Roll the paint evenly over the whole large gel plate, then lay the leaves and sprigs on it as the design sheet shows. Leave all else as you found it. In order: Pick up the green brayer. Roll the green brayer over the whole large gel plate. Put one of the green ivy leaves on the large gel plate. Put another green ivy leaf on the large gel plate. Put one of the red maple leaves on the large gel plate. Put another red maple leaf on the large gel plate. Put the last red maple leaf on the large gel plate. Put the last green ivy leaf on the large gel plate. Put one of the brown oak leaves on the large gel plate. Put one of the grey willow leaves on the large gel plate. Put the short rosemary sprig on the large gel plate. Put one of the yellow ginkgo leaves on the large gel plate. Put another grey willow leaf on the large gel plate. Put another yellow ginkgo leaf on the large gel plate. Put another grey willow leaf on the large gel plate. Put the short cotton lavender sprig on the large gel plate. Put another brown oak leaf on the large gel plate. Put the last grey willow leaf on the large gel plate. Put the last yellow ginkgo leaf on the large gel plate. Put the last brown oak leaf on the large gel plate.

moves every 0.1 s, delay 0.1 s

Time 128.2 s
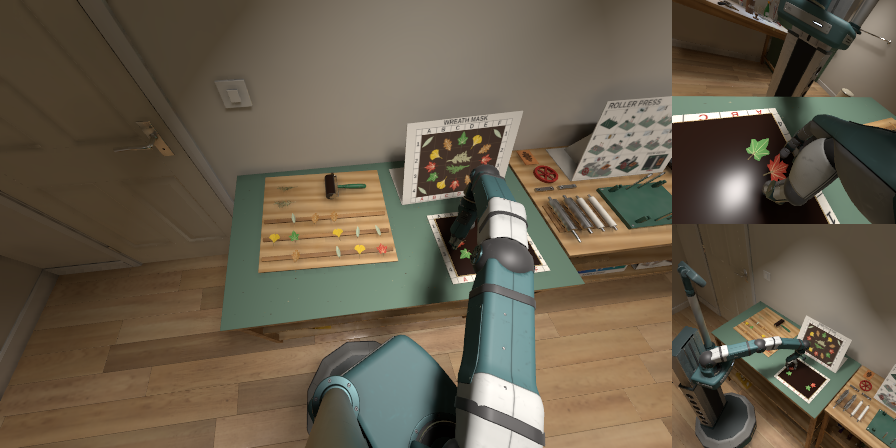C560 R610692340525596488431509428028t514516624i515574626m507544573e582613291 E558560

Rm500500501
Rt501501500
hold
Rm500500501
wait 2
R496489500500499500500t500499500i500501500
R489480500499498500500
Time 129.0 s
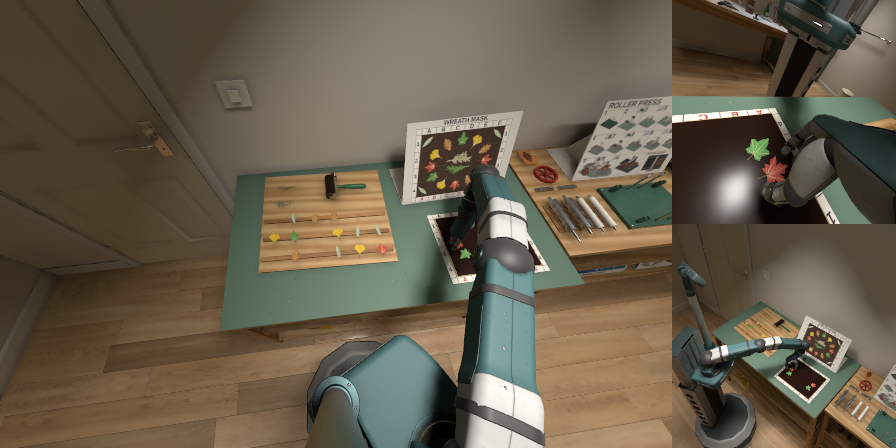C560 R610692340525596488431509428030t515515624i515578626m507544574e582613291 E558560

R469481500497497499500
R450490499495495498500
R438494499495493497500
R437495498494492497500
R438497498494491497500
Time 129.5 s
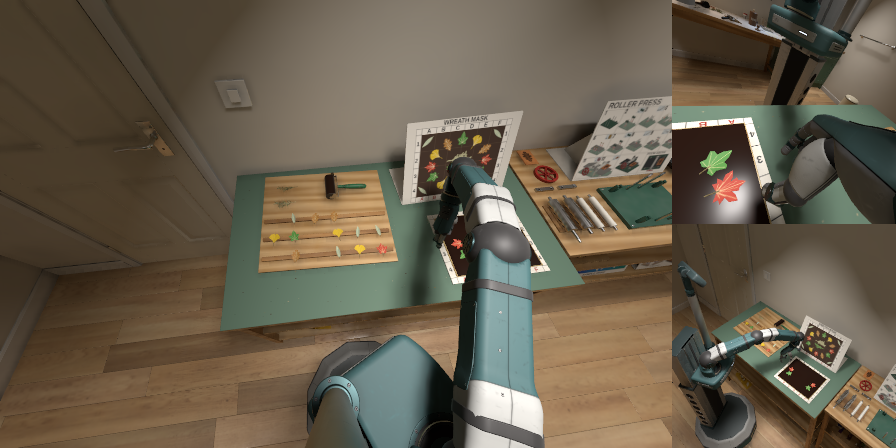C560 R591685340528595485437507423032t515515624i515579626m507544574e571600293 E558560

R438499498494491497500
R438500498495491496500
R438501498495491496500
R440501498495491496500
R444502499496491496500
